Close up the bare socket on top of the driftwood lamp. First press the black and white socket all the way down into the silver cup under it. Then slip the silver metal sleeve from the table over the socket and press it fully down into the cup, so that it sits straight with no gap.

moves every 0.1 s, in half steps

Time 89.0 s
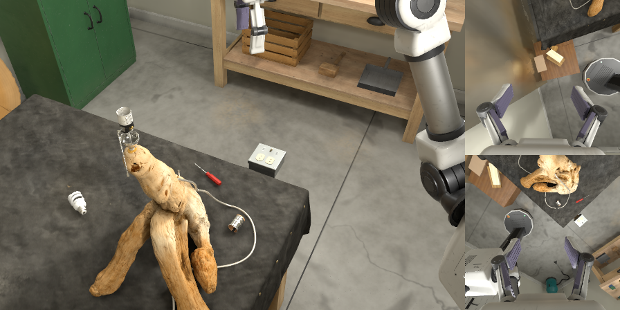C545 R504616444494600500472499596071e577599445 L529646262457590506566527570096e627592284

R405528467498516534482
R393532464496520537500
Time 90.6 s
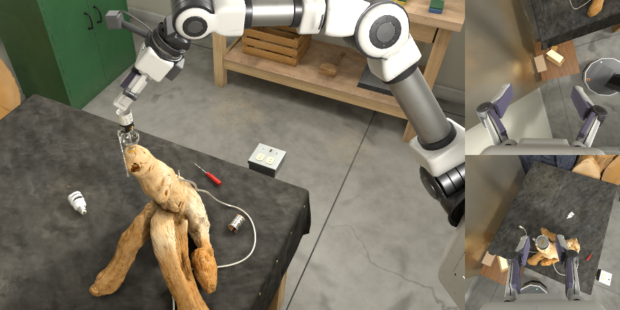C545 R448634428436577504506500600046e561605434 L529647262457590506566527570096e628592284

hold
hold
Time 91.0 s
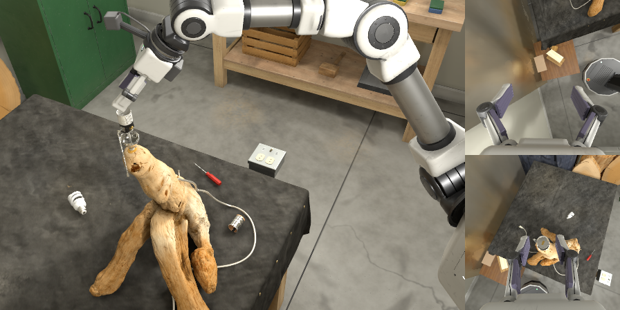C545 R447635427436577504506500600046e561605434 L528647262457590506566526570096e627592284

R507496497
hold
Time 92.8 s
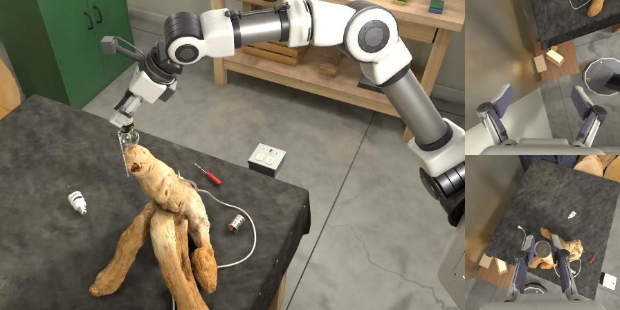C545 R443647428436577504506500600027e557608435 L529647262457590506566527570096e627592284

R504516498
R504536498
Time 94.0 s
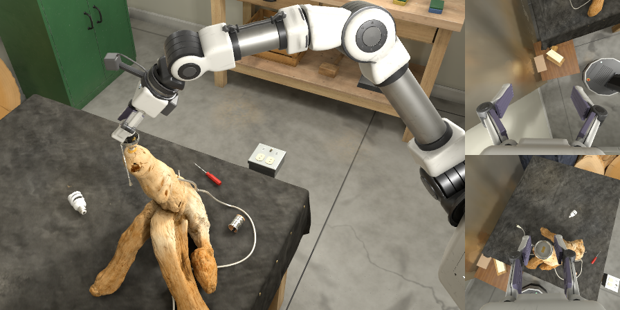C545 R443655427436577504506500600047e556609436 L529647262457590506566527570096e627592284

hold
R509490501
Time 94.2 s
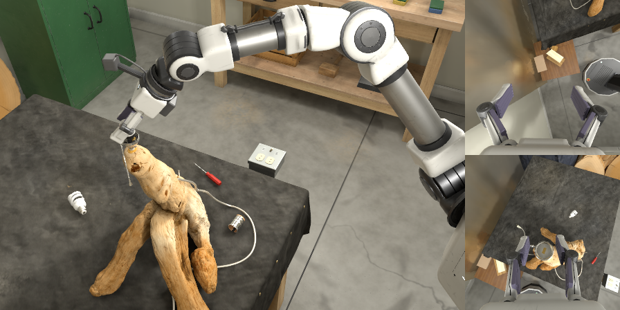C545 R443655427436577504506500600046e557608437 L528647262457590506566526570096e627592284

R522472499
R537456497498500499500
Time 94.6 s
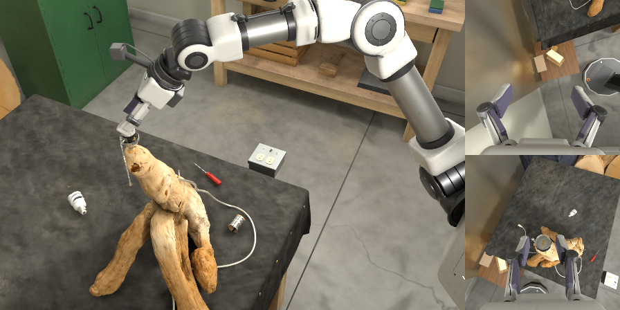C545 R448649427437577503507501600046e561605438 L529647262457590506566527570096e627592284

R582532493484516473500
R580562496481520469500
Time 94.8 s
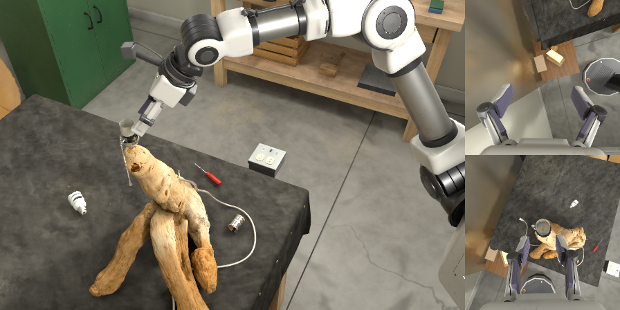C545 R456651426443582502512505599046e565604439 L529647262457590506566527570096e627592284

R577580498482522468500
R574588502482524465500
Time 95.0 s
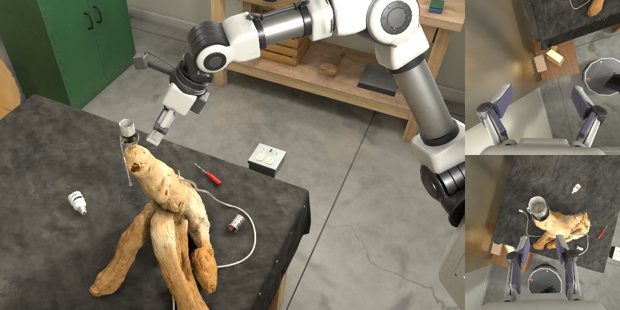C545 R463658426451587501519510598046e566603442 L529647262457590506566526570096e627592284

R575594504483526466500
R573596508485526467500
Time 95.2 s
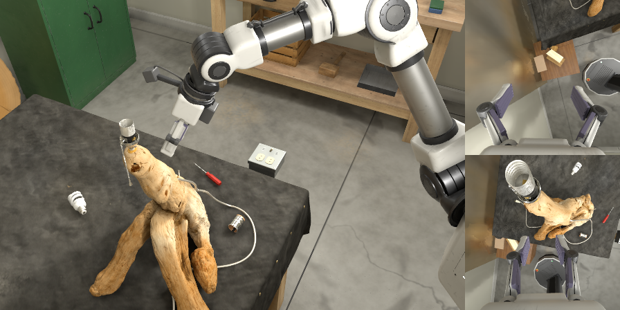C545 R469667426461592499528513595046e567604445 L529647262457590506566526570096e627592284

R573600512487528468500
R568602516489528469500
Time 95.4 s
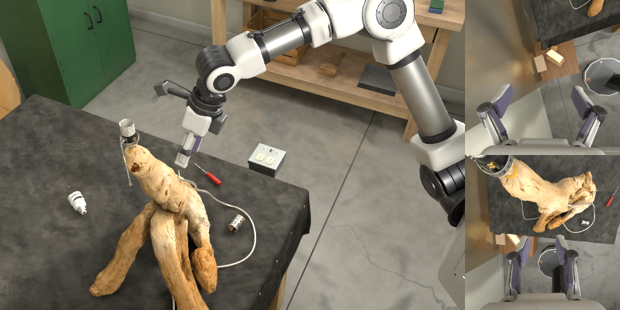C545 R475676427470595498538514592046e567606449 L529647262457590506566526570096e627592284

R560608521489530472500
R549612524490530475500
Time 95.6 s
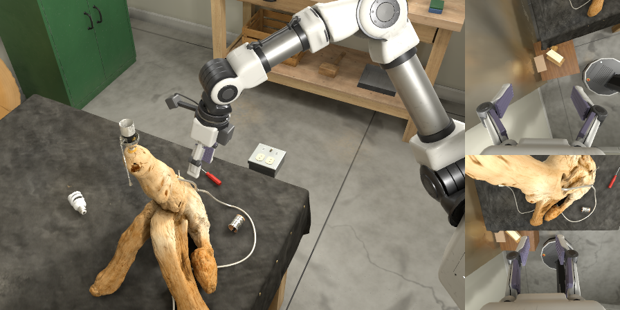C545 R481686429479598497548513587046e565609453 L529647262457590506566527570096e627592284

R542616526490530478500
R536616525489530479500
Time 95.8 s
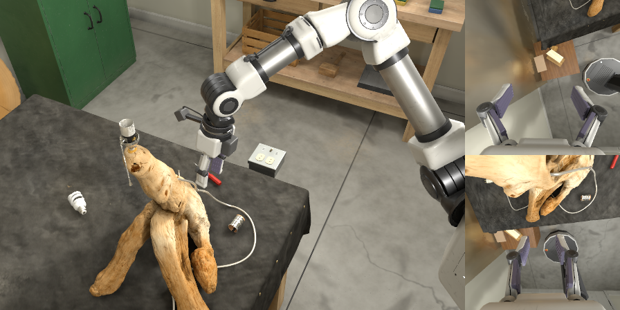C545 R485697432486599495557512581046e562613458 L529647262457590506566527570096e627592284

R533616523489530479500
R533616523487530480500
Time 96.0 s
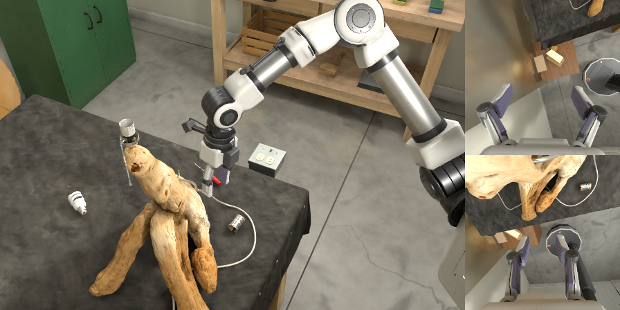C545 R488709434492599492565511575046e559619463 L529647262457590506566527570096e627592284

R531616522487532480500
R532614520485532479500
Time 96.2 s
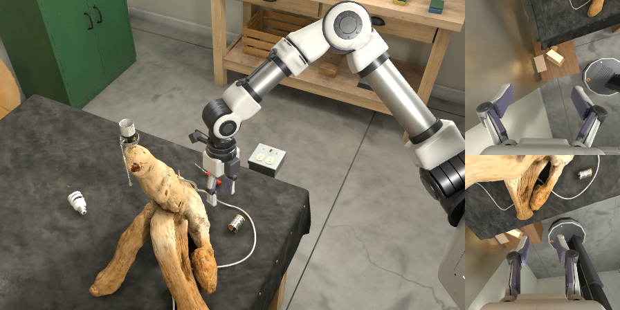C545 R490720436498599488573510567046e556626467 L529647262457590506566527570096e627592284

R531608519485532479500
R531604519482532479500
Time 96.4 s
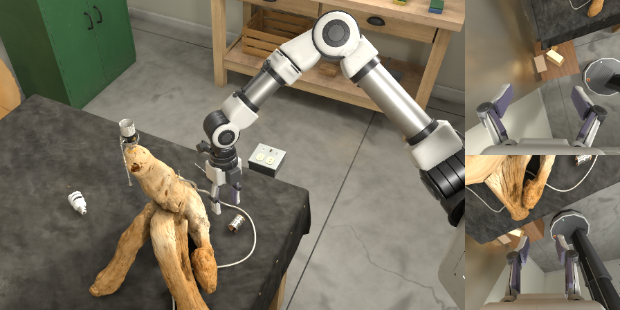C545 R493731438503598483581507558046e552633471 L529647262457590506566527570096e627592284

R531598519482532479500
R531592522482532479500
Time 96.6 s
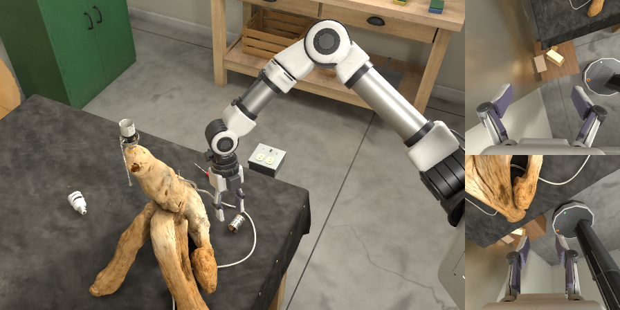C545 R495741440508597476587505549046e550639474 L529647262457590506566527570096e627592284

R530586524482532479500
R527582524482532479503
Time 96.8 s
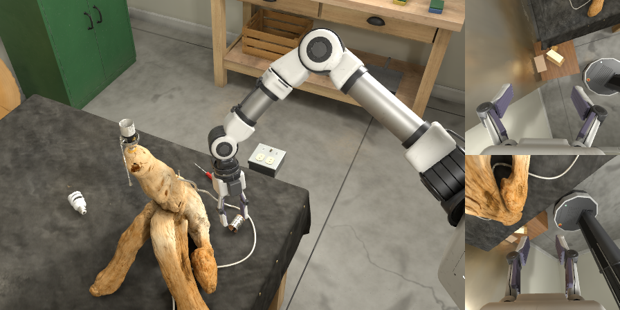C545 R498750443512594469592501540046e549646477 L529647262457590506566527570096e627592284

R525578525483534482500
R524574526483536482500
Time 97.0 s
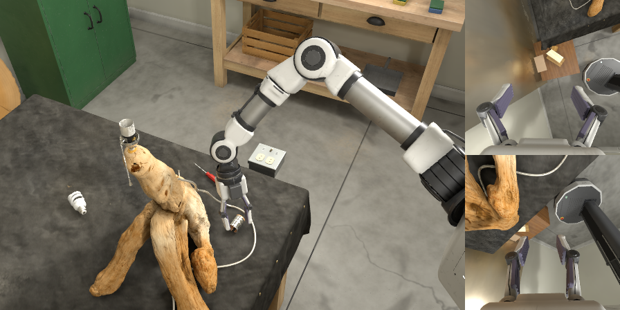C545 R500757445515591462596497529049e547652478 L529647262457590506566527570096e627592284

R522570533483536485500
R519568538482536487500
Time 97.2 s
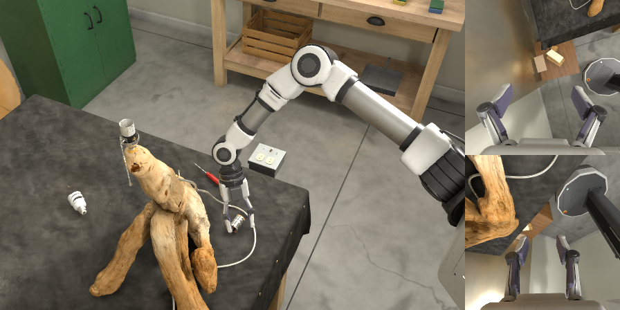C545 R502764448515588455598493518049e547658480 L529647262457590506566527570096e627592284

R517568544485538490500
R514566549486540492505
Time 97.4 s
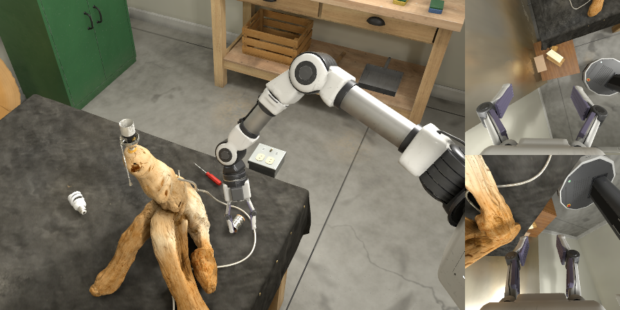C545 R503771452512585449599490507049e547664482 L529647262457590506566527570096e627592284

R511564554487540494500
R507562564488542497500
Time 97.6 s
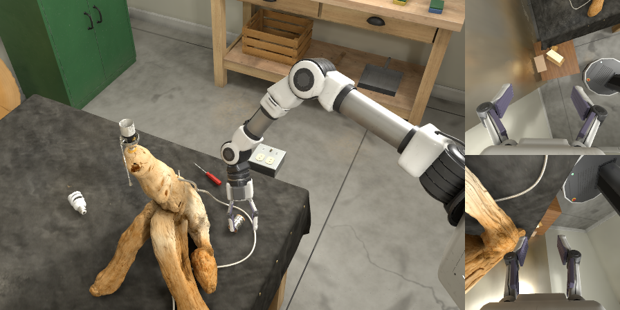C545 R504778457507582444599487494055e547669484 L529647262457590506566527570096e627592284

R505560571492542502500
R504558580495542504500
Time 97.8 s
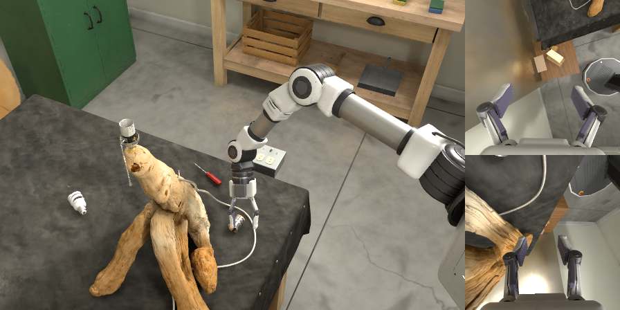C545 R504783464500580440597486481054e548674485 L529647262457590506566527570096e627592284

R502558591497542508500
R499556600501542510500
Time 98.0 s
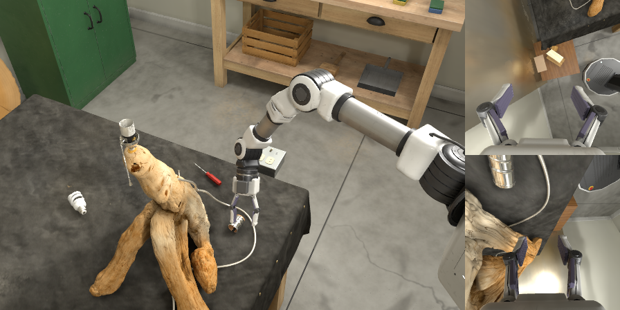C545 R505789472490579440594488469054e549680486 L529647262457590506566527570096e627592284

R496556604505538515500
R493552595508534517500
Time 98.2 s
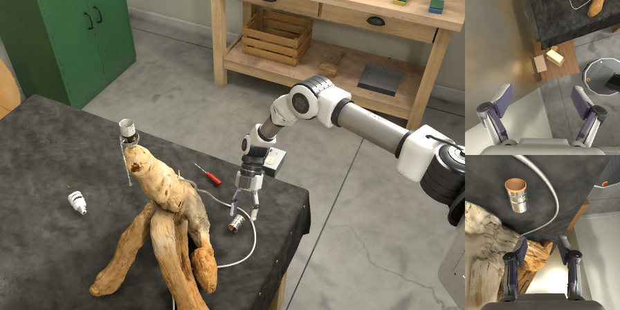C545 R504795482480579442590491457054e549686486 L529647262457590506566527570096e627592284

R494550567507524516500
R496542537507514511500
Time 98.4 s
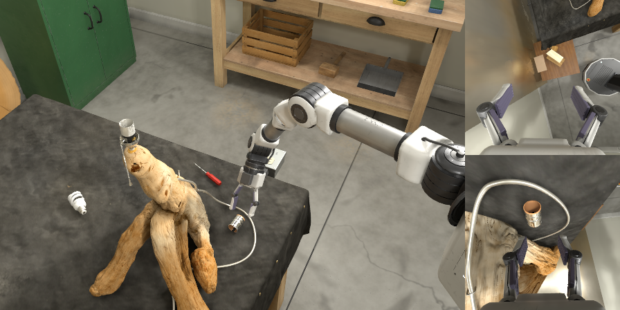C545 R503800490470579446586497448054e548692485 L529647262457590506566527570096e627592284

R497526512505506508500
hold
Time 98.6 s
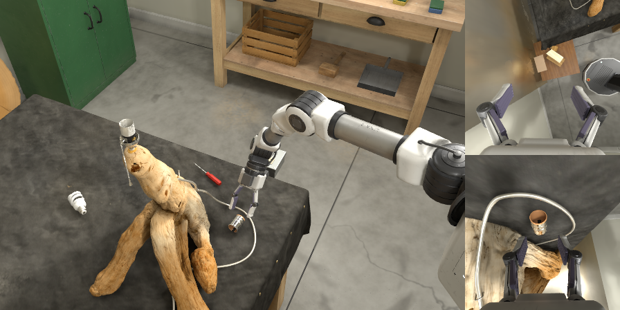C545 R503803492467579448585500447054e547695484 L529647262457590506566527570096e627592284

hold
hold
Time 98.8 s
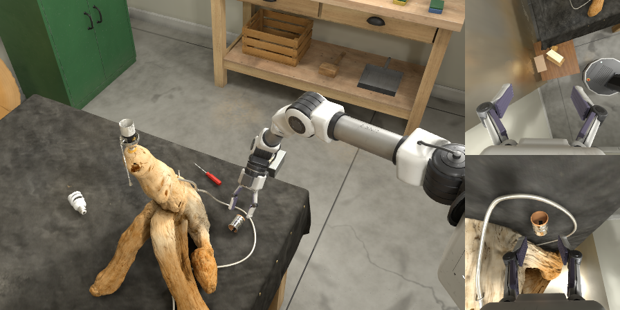C545 R503803492466579448584501446054e547696484 L529647262457590506566527570096e627592284

hold
hold
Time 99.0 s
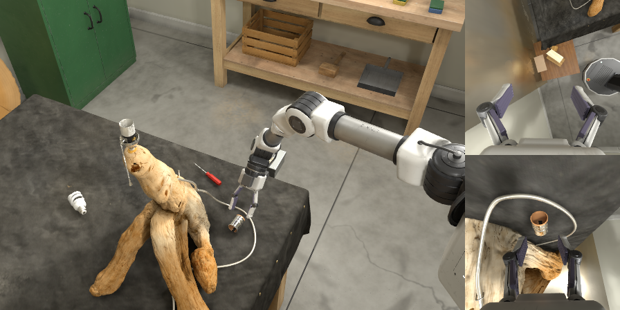C545 R503803492466579448584501446054e547695484 L529647262457590506566527570096e627592284

hold
R504494498
hold
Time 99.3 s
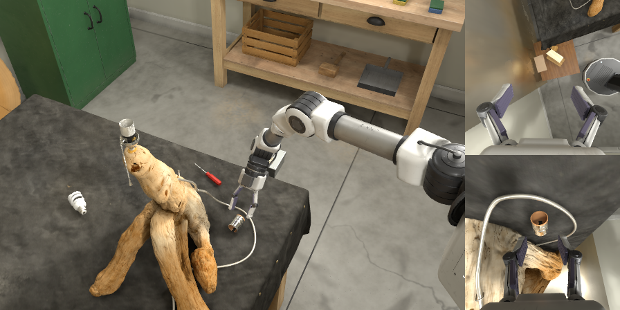C545 R503803492466579448584501446054e547695484 L529647262457590506566527570096e627592284

hold
hold
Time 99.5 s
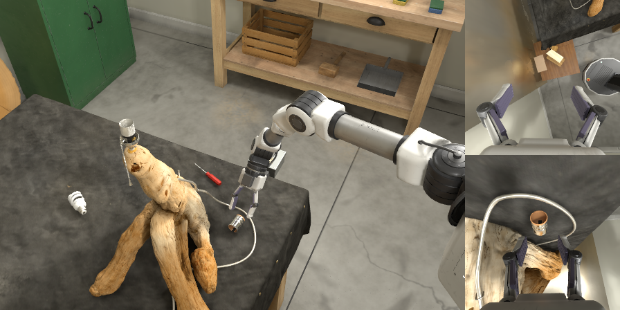C545 R503803492466579448584501446054e548695484 L529647262457590506566527570096e627592284

hold
R497514498500500500497
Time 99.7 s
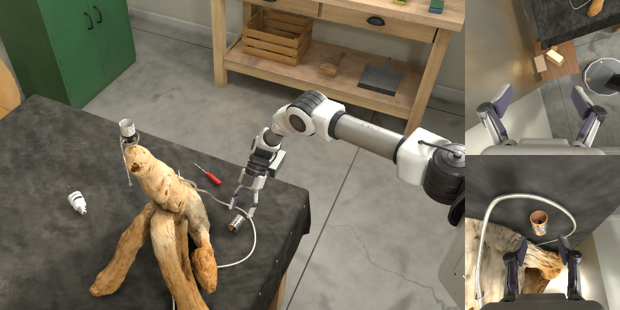C545 R503803492466579448584501446054e548695484 L529647262457590506566527570096e627592284

R492532497499500497500
R492544495
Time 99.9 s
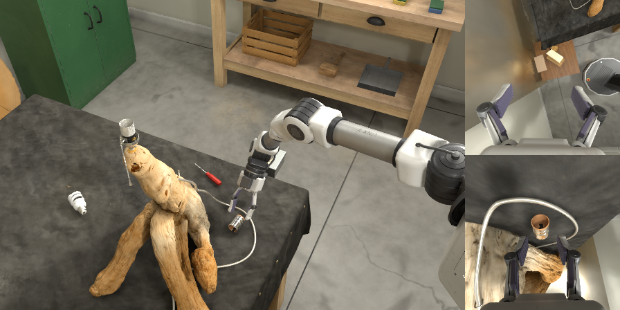C545 R502807492467579448584499446051e546699481 L529647262457590506566527570096e627592284

R492542495
R494534494
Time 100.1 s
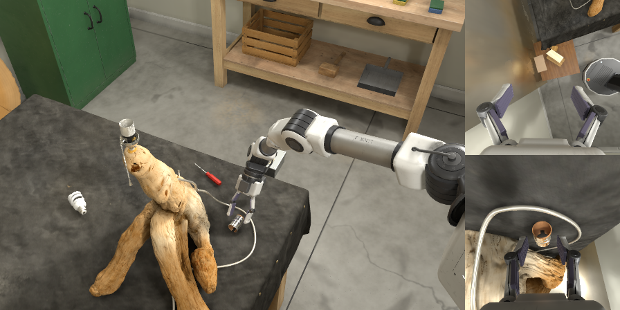C545 R501811491468579448585499447051e545705478 L528647262457590506566526570096e627592284

R499526494
R502516497
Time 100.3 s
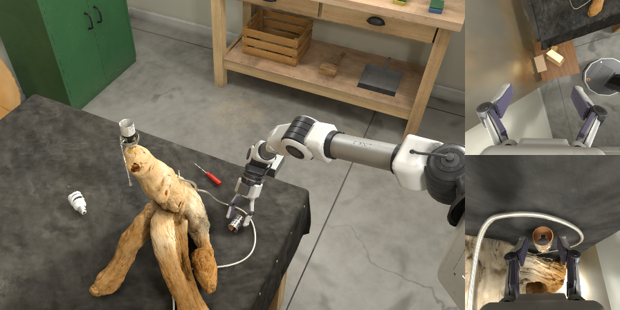C545 R500813491468579448584499447051e545710476 L529647262457590506566527570096e627592284

R502508497
hold
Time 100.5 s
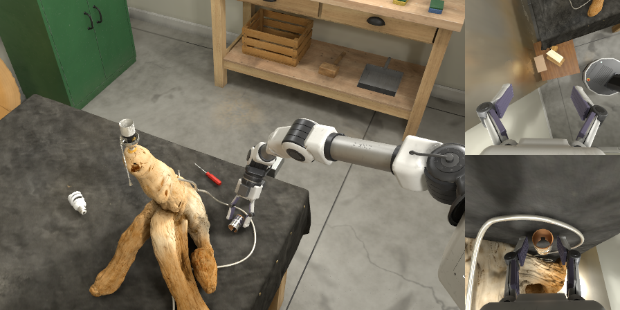C545 R500814491468579448584499446051e545711476 L529647262457590506566527570096e627592284

hold
hold
R503498499500500500460
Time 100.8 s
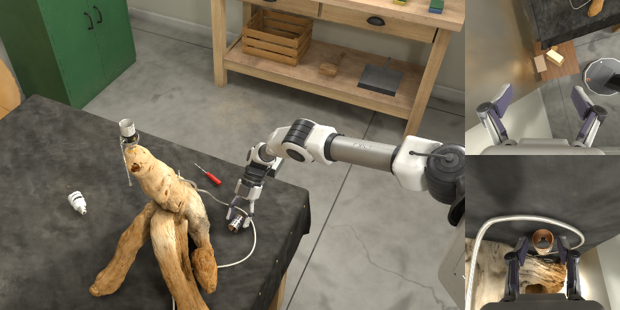C545 R500814491468579448584499446051e545711475 L529647262457590506566527570096e627592284

R504496500500500500460
R504496498500500500460
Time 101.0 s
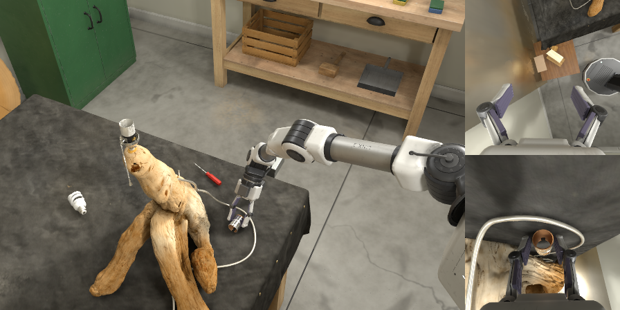C545 R500815491468579448584499446032e545712475 L529647262457590506566527570096e627592284

R503496499502500501468
hold
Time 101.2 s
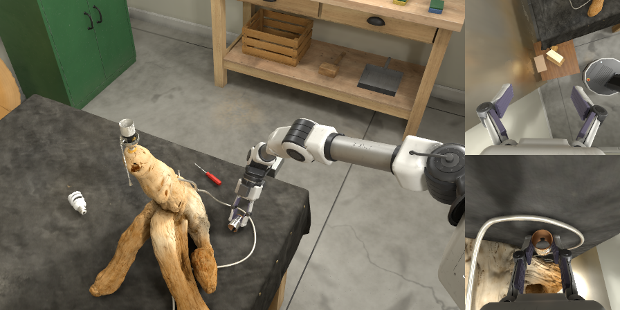C545 R500814491468579448584499446032e545711476 L529647262457590506566527570096e627592284

hold
R503484499
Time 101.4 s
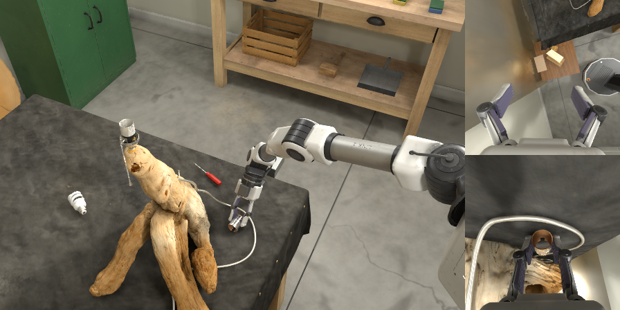C545 R500814491467579448584500446032e545711476 L529647262457590506566527570096e627592284

R501460503
R499430502499496502500
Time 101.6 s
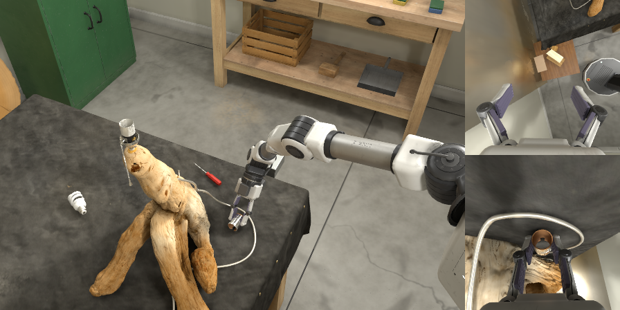C545 R500812491467579449584500446032e545708477 L529647262457590506566527570096e627592284

R498408496499484506500
R498406492497474508500
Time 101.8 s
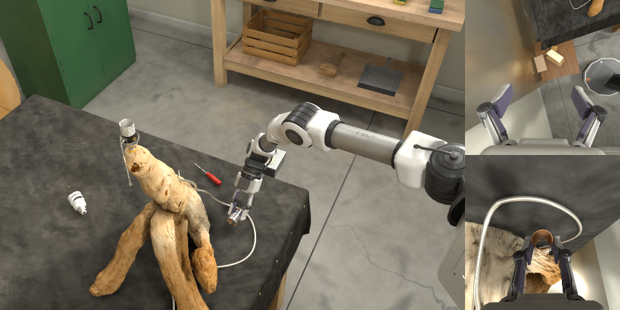C545 R500805491468579448586501449032e545699481 L529647262457590506566527570096e627592284

R498418492496464510500
R499434494495460511500
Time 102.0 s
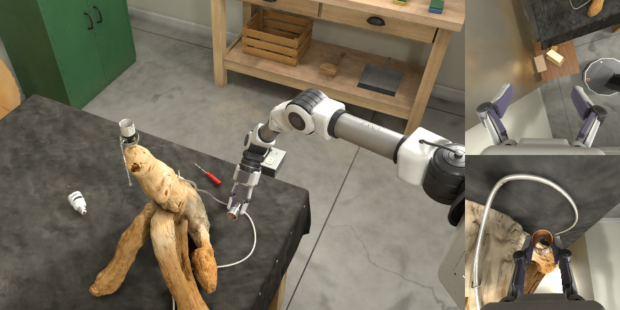C545 R499796491471577444591504458032e547692484 L529647262457590506566527570096e627592284

R500446496495460511500
R502454497495462511500
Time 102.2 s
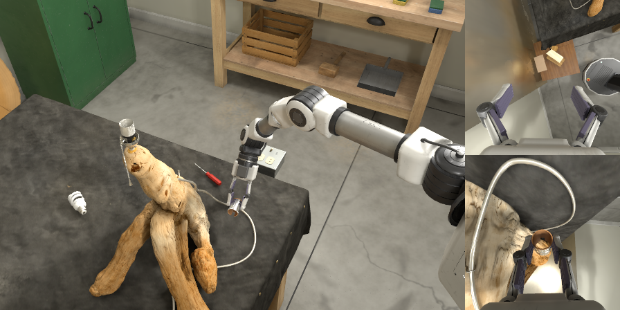C545 R499792490476576439595507470032e548691485 L529647262457590506566527570096e627592284

R502460497496466510500
R505468496497474508500
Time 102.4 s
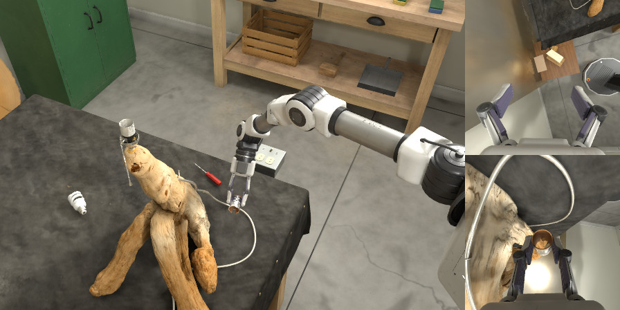C545 R499788490481574436598509481032e547691484 L528647262457590506566527570096e627592284

R505476496500482504500
R505484496499490502500
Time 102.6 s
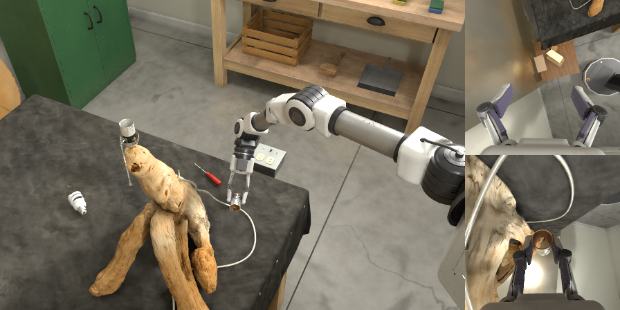C545 R499786490483574434599511488032e547691484 L529647262457590506566527570096e627592284

hold
R504496498500498500500
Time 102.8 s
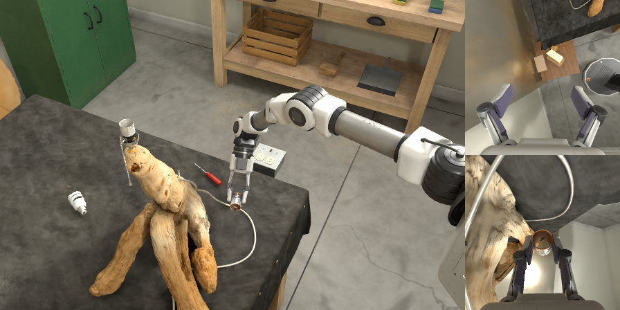C545 R499785490485573434599511490032e547691484 L529647262457590506566527570096e627592284

hold
hold
